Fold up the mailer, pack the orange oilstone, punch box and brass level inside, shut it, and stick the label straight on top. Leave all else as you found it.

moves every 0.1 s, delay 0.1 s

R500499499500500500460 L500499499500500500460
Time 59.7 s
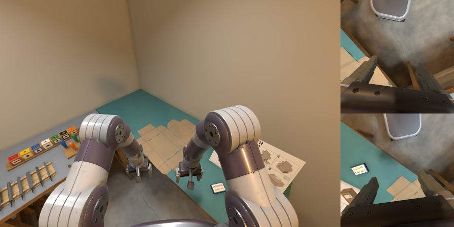C538 R523670331500600500400500492094e533549304 L459682343500600500400500492094e457562314 E496539

R504505511502501500460 L493502512502501500460
R509513530504502501460 L483507532505502499460
R514519543505503501460 L474511544507503498460
R518521547506503501460 L470512546507503499460
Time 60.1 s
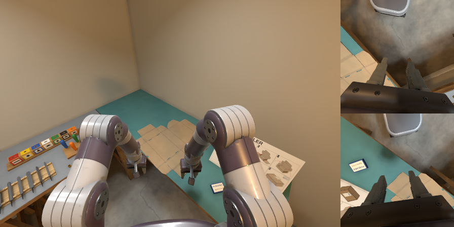C538 R525674340499600503400499493040e533551309 L454684352501600505400501494031e455564317 E496539

R521520545506503501475 L467511544507504500484
R524518543507503500500 L464509542508504501500
R528518541507503500500 L461508540509503501500
R530518540507502499500 L459508538508503502500
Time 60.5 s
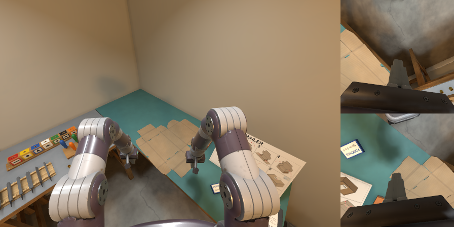C538 R534683358498599511400498498000e538561320 L440689370502599514400502500000e445573323 E496539

R532517539507503499500 L469506527506502502500
R534517538506503499500 L485502512
R527512527505502499500
R514504512
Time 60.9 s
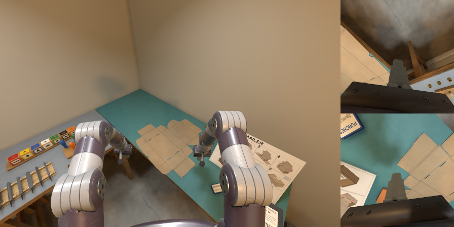C538 R548691375499598519400499501000e547571329 L430691379501598520400500502000e438580326 E496539

hold
hold
hold
hold
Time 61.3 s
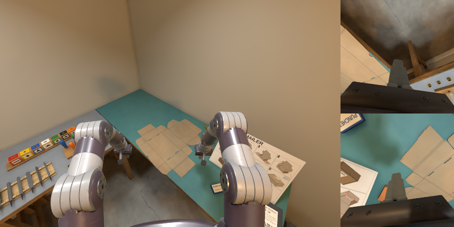C538 R549691377500598521400500502000e548573330 L430691379501598521400500502000e438580326 E496539

R501500499
hold
L501498499
hold
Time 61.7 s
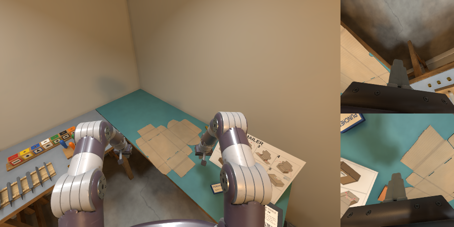C538 R549692376500598521400500502000e548573330 L429691379500598521400500502000e438580326 E496539

L500499499
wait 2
B502504496
B505511490
B508519482
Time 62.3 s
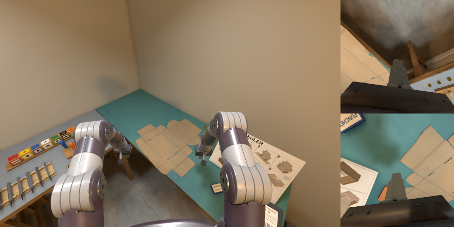C538 R549691377500598521400500502000e548573331 L429691379500598521400500502000e438580326 E496539

B511526476
B514532470
B518538464
B521544458
